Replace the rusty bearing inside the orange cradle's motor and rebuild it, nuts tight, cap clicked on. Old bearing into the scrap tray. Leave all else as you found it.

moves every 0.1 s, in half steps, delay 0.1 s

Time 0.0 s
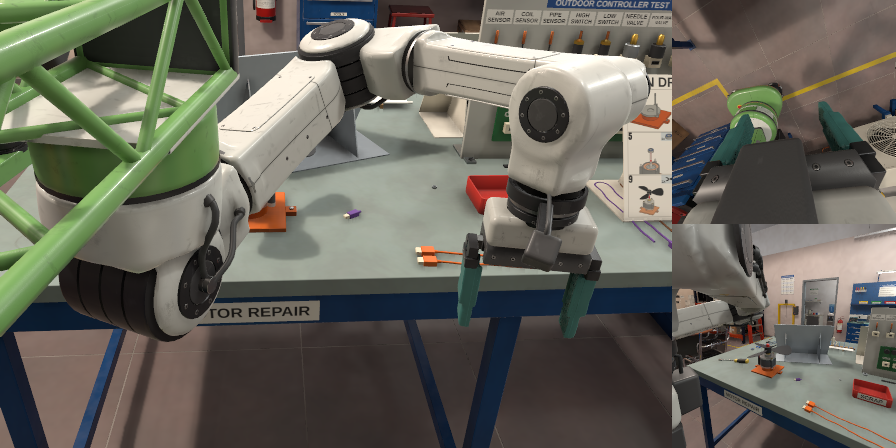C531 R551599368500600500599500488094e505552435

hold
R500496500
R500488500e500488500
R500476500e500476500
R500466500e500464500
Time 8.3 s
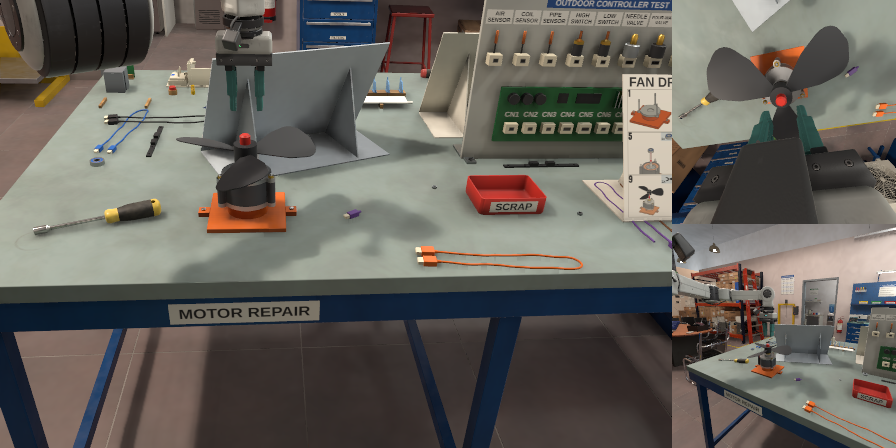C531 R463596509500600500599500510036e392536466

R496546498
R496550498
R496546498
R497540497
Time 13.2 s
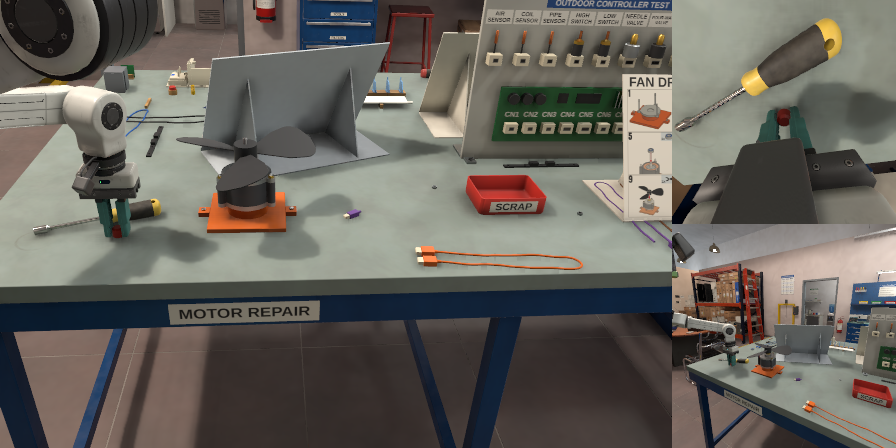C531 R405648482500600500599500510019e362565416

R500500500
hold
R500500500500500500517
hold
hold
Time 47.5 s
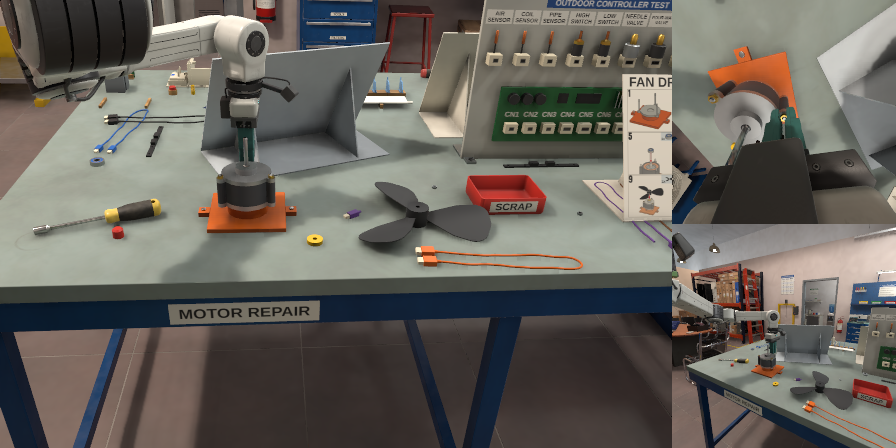C531 R460625522499600500476500597009e401564464

hold
R500500500500496500500
hold
R501498499
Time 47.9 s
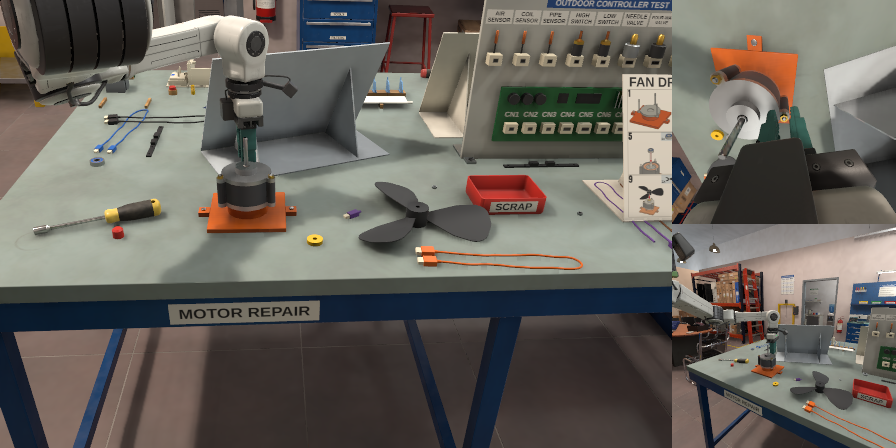C531 R460625522500600500466500594019e402565464

R501498499500508500500
R500498500500544500500e496486504
R500500500501584499500
R500500500500604500500e494478506
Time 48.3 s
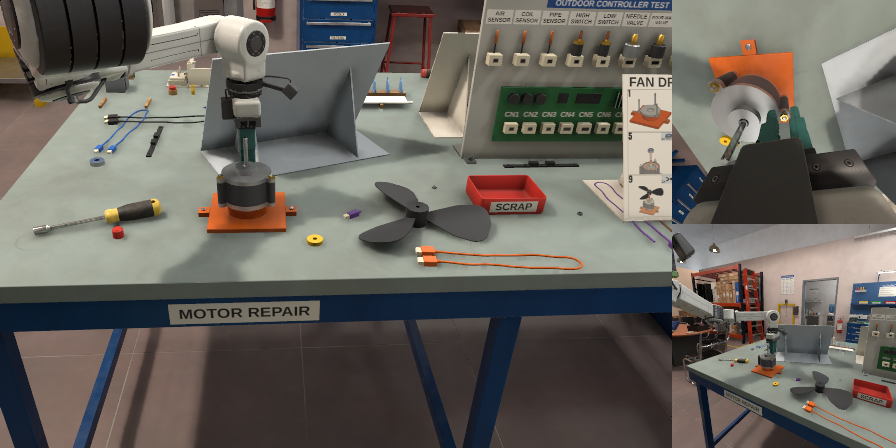C531 R460625522500600500496500600019e401563464

R500500500500606500500
R500498500500606500500
R500500500500608500500e494480506
R500498500500608500500
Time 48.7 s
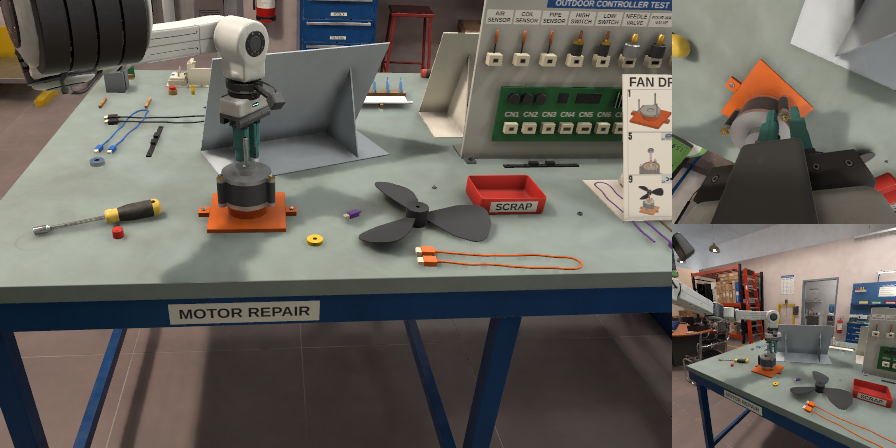C531 R460625522500600500568500574019e400559465

R500498500500608500500
R501500499500608500500e498484504
R500500500500606500500
R500498500500606500500
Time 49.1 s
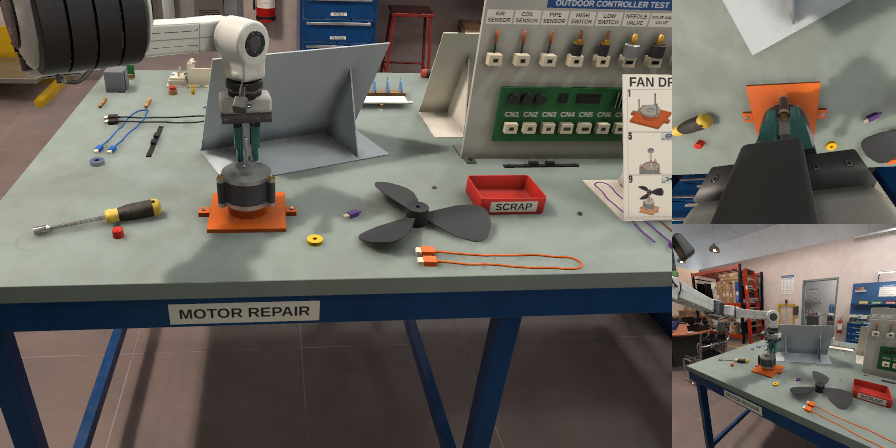C531 R460625522500600500600500504019e400555466

R499498499500608500500e497482506
R499500499500608500500
R501500499500608500500
R501500499500606500500e501488504
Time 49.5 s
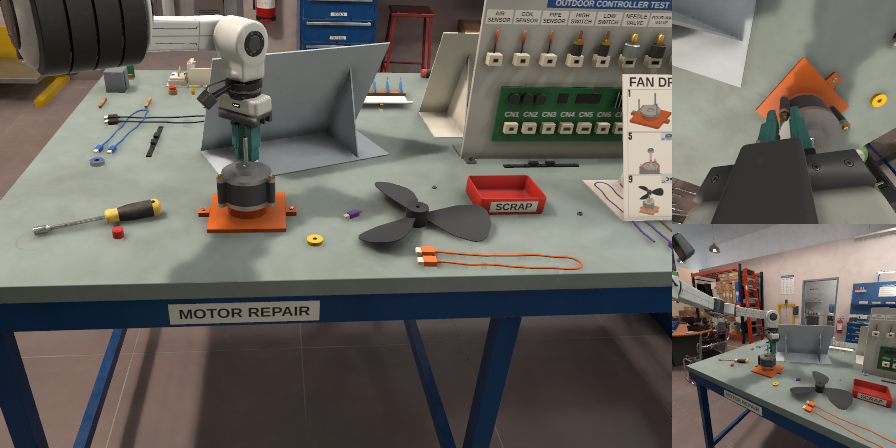C531 R460625522500600500573500432019e400553467

R500498500500600500500
R500498500500564500500
R500500500500524500500
hold
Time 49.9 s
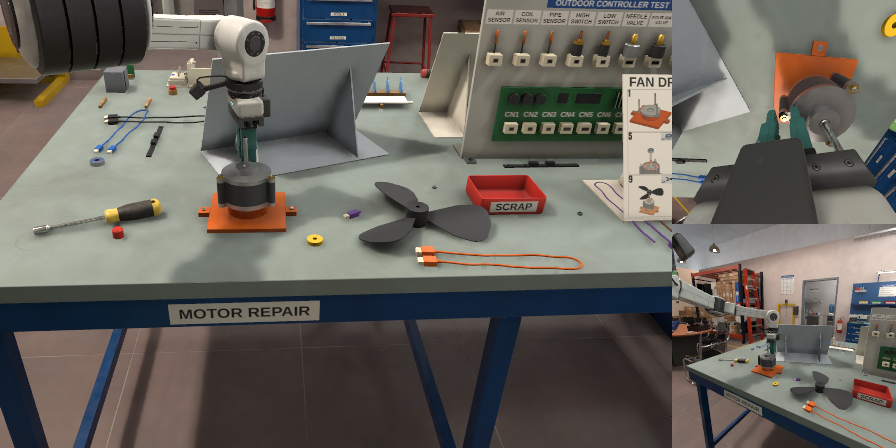C531 R460625522500600500534500406019e400551468

hold
R500500500500500500481
hold
hold
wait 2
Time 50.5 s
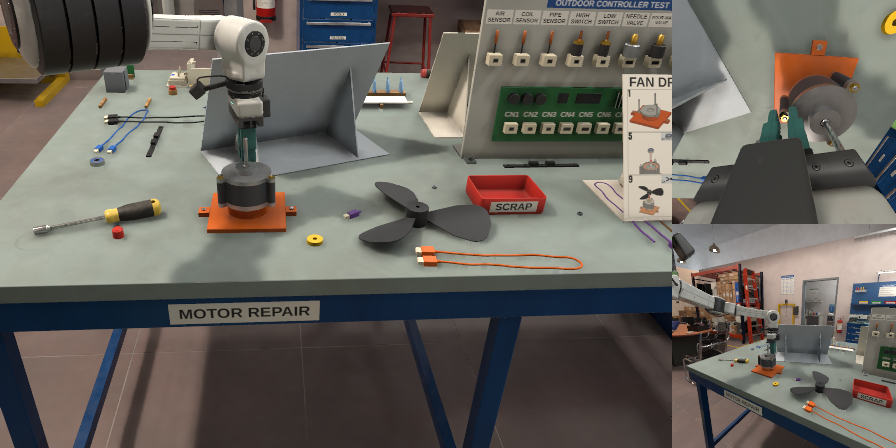C531 R460625522500600500534500406010e400551468

R500498500
R500498500500492500500
R500498500500456500500
R500498500500416500500e499504499
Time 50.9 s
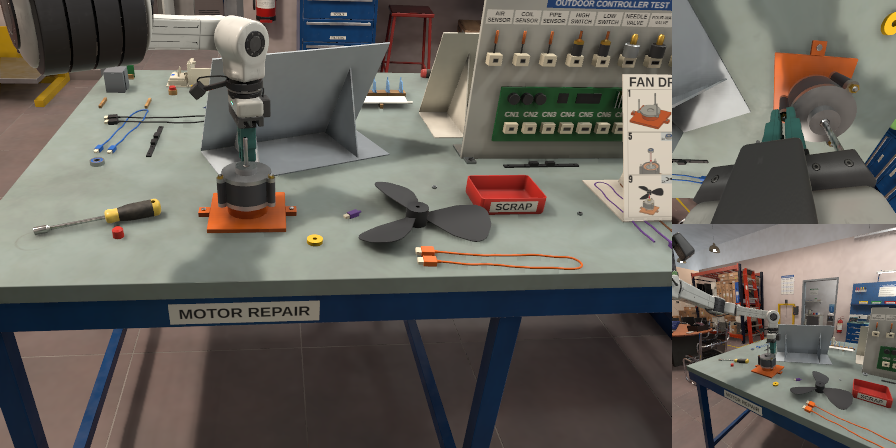C531 R460625522500600499539500408009e400552468

R500498500500398500500
R500498500500394500500
R500498500500392500500e499508496
R500498500500392500500
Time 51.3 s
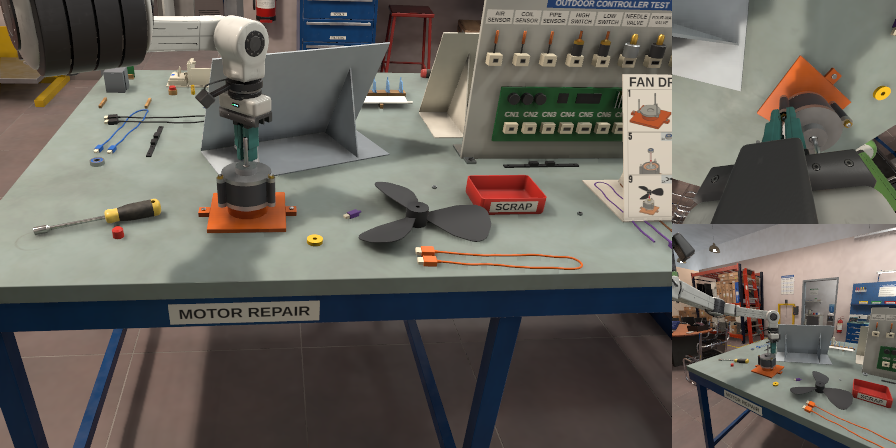C531 R460625522500600500591500458009e400554467

R500498500500394500500
R501498499500394500500
R501498499500392500500e502512496
R501498499500392500500
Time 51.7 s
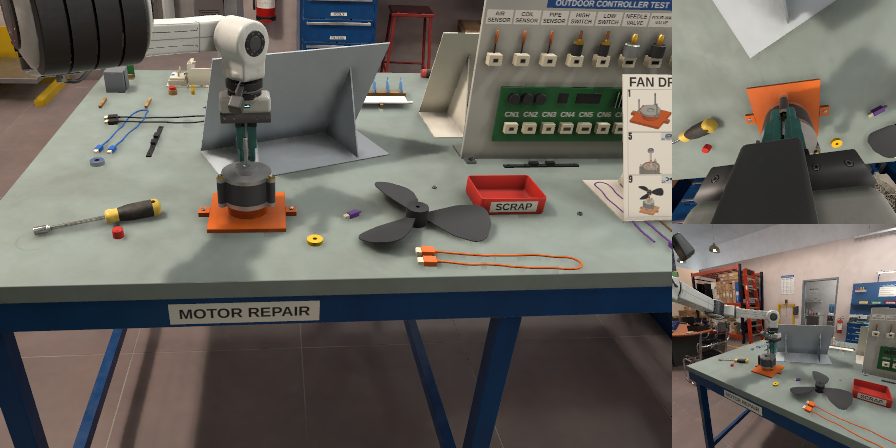C531 R460625522500600500597500525009e400557466

R501498499500392500500
R500498500500392500500e502516496
R501498499500394500500
R501498499500394500500
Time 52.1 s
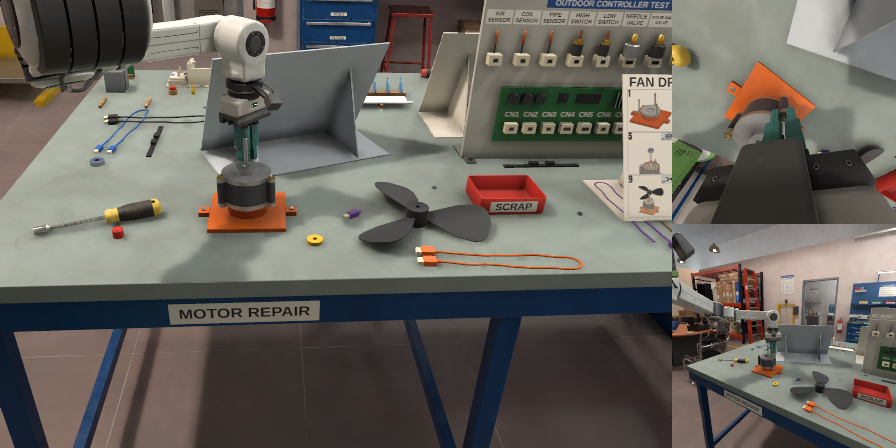C531 R460625522500600500542500591009e401561465

R501498499501392499500e503516494
R501498499501400499510
R500498500500436500500
hold
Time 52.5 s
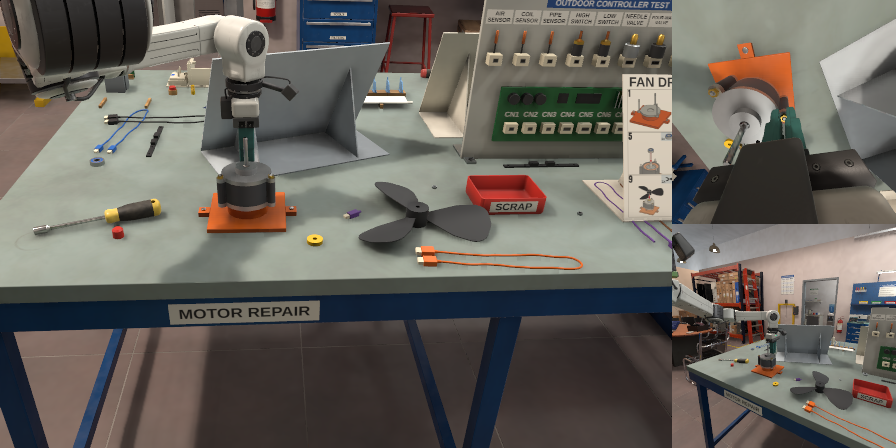C531 R460625522499600500476500597009e401563464

hold
hold
hold
R501500499501506499500
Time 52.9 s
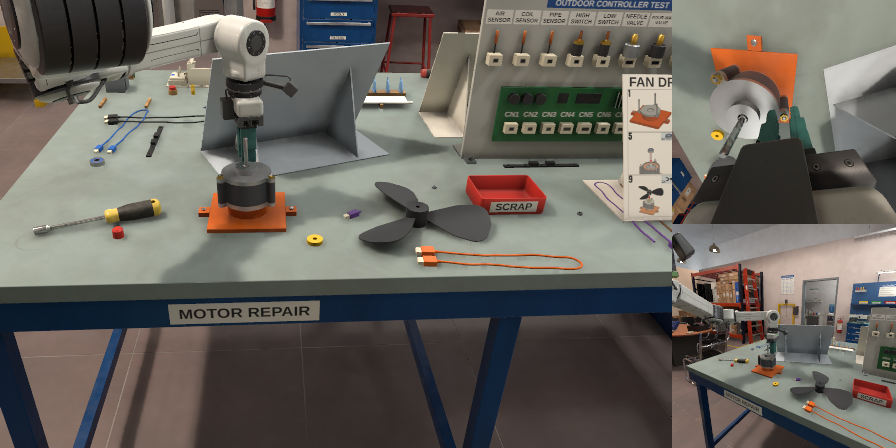C531 R460625522499600500466500594019e401564464

R501500499500544500500
R500500500500584500500e496480507
R500498500500604500500
R500498500500606500500
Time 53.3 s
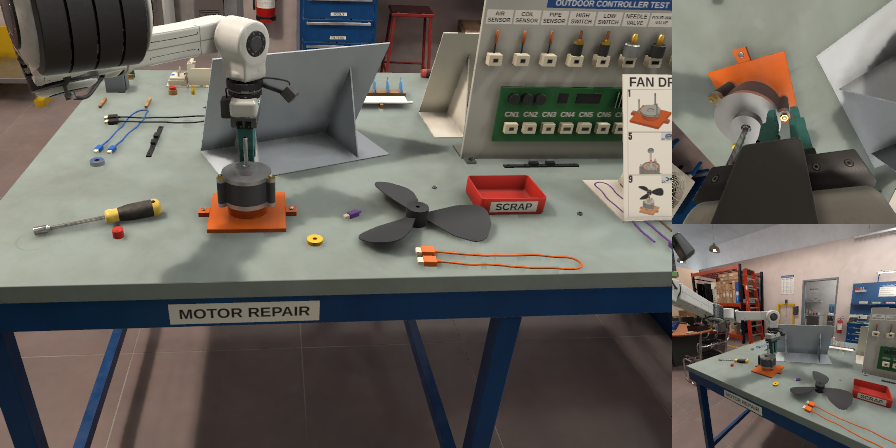C531 R460625522500600500506500600019e401562464

R501498499500606500500e497482506
R500500500500606500500
R500498500500608500500
R500500500500608500500e497482506
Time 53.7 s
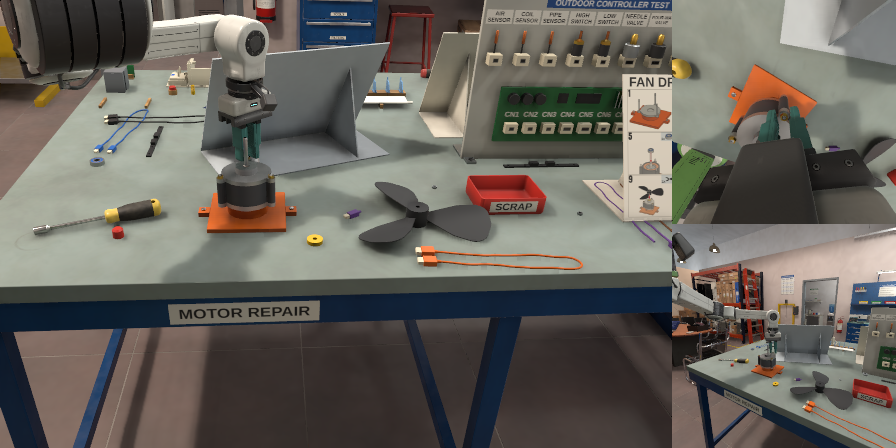C531 R460625522500600500574500567019e400558466

R500498500500608500500
R499498499500608500500
R501500499500606500500e500484506
R500500500500606500500
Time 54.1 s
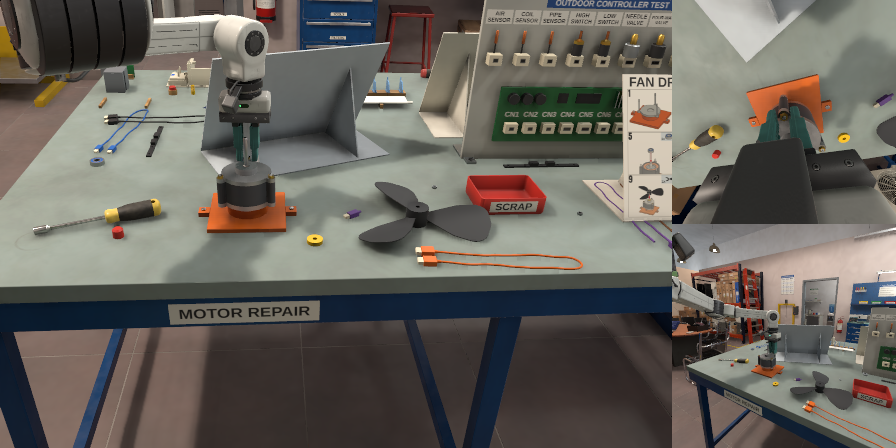C531 R460625522500600500599500485019e400555467

R499498501500608500500
R500500500500608500500e498484504
R500500500500608500500
R500498500500600500500
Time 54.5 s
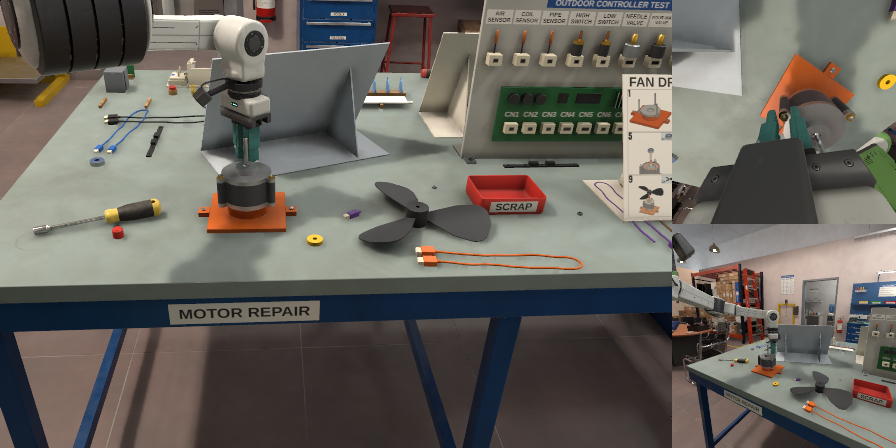C531 R460625522500600500559500419019e400551468

R499500499500564500500
hold
hold
hold
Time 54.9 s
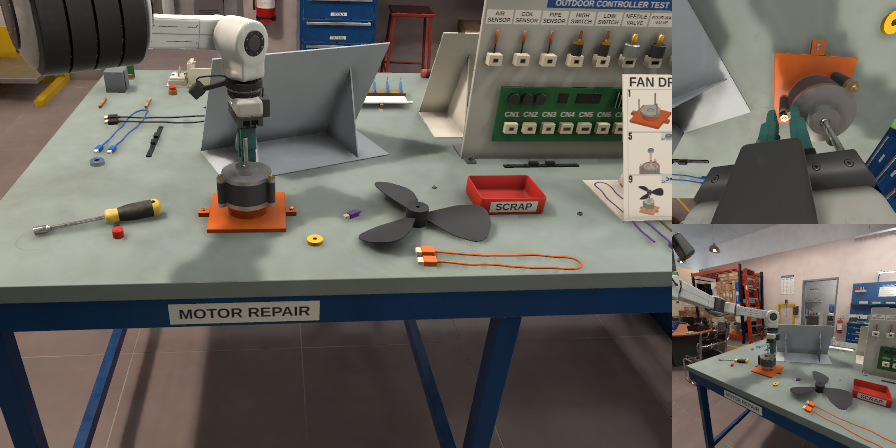C531 R460625522500600500534500406019e399551468

R500498500500500500481
hold
hold
hold
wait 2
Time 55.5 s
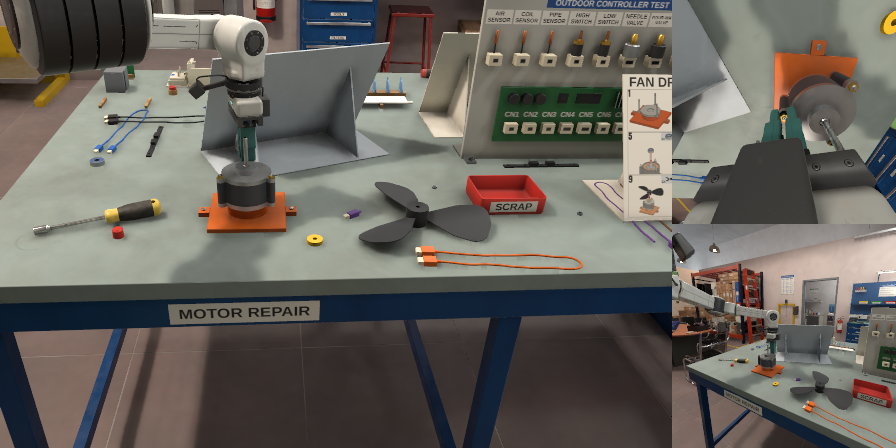C531 R460625522500600500534500406009e399551468

R500500500500476500500
R500500500500434500500e500500500
R500500500500404500500
R500500500500394500500
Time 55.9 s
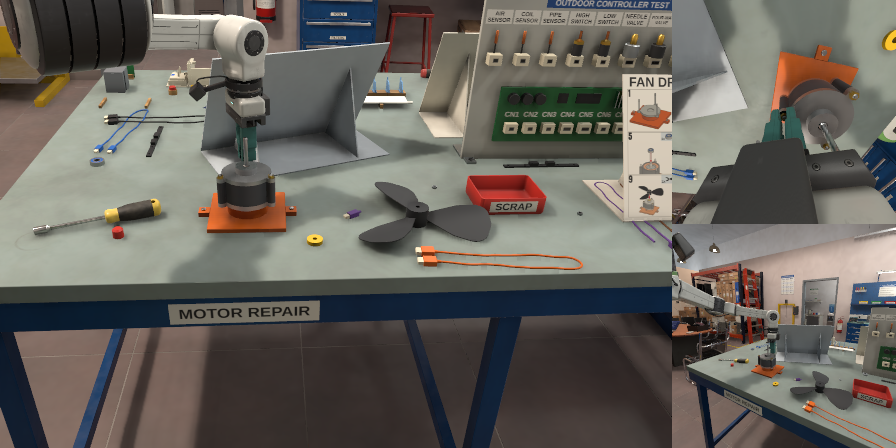C531 R460625522500600500561500421009e399552468

R500500500500394500500
R500500500500394500500e501508499
R500500500500392500500
R500500500500392500500
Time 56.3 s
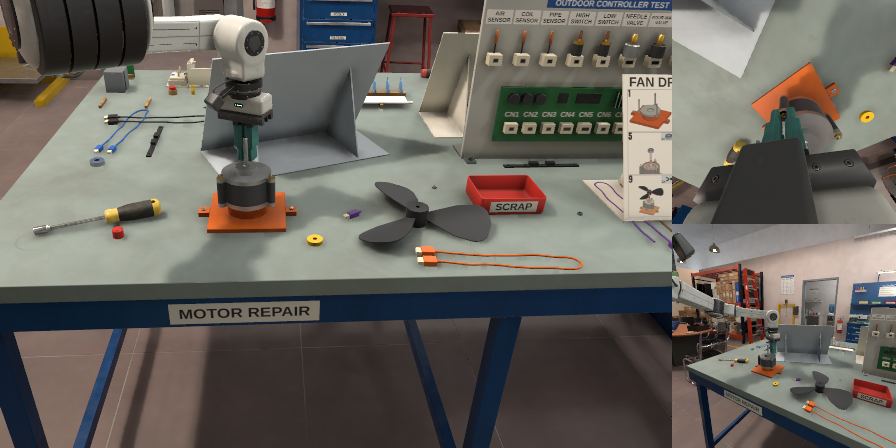C531 R460625522500600500599500486009e400554467

R500498500500392500500
R500498500500392500500e503512497
R500498500500392500500
R500498500500394500500
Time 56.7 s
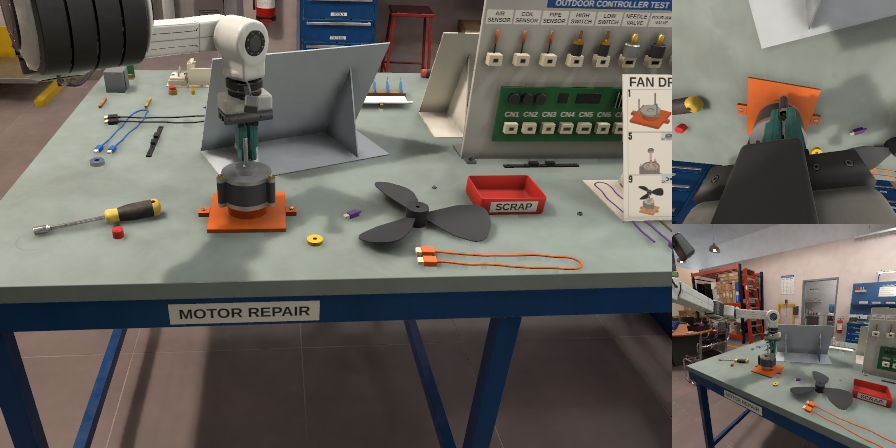C531 R460625522500600500579500561009e400558466

R500498500500394500500e503516494
R500498500500392500500
R500498500500392500500e502512496
R500498500500392500500
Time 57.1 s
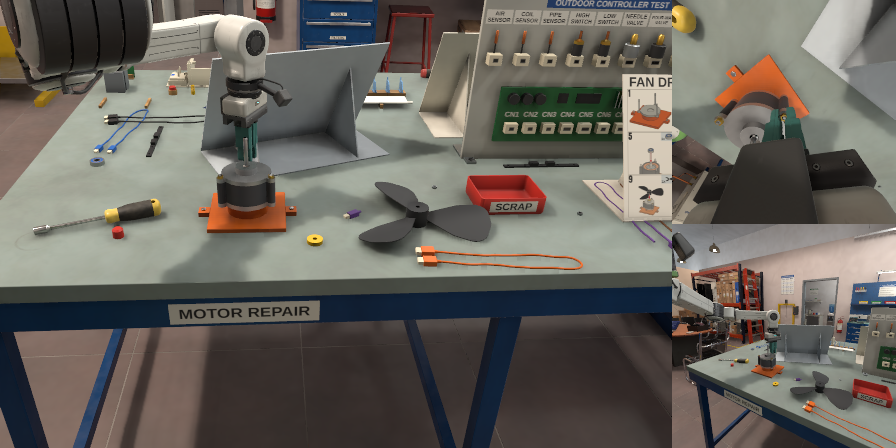C531 R460625522500600500523500597009e401561465

R500498500500416500510
R500498500500458500500
hold
hold
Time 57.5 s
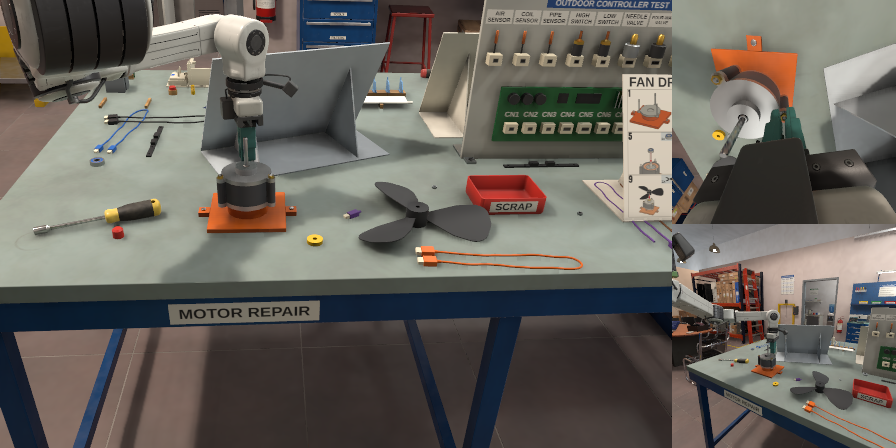C531 R460625522500600500466500594009e401564464

hold
hold
R501500499500524500500
R501500499501566499500e496486504
